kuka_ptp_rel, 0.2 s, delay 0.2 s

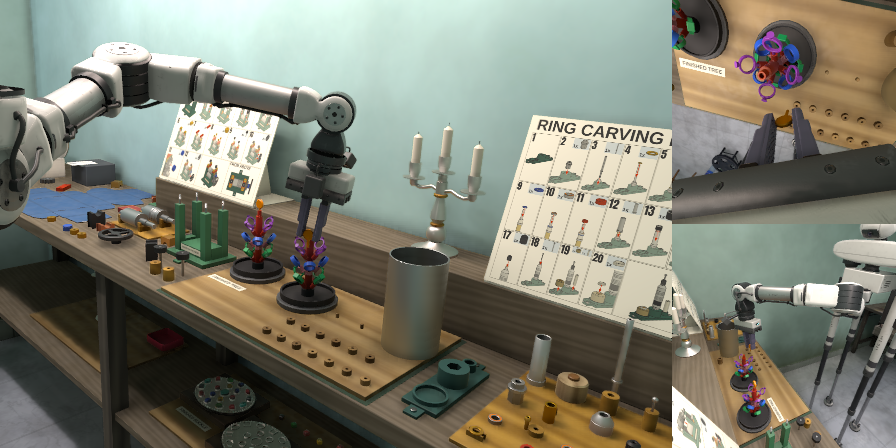R joints -31 110 98 93 72 91 103, 750 -110 170, -5 16 -99, 31 -94 -17, 20. Torso joints 679. Camera -34 -705 461, 80 54 -27, 58 -81 7

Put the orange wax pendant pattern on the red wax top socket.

PTP_REL {A1 -0.04, A2 -0.38, A3 0.13, A4 -1.72, A5 1.78, A6 -0.20, A7 8.74}
GRIP(18.0)
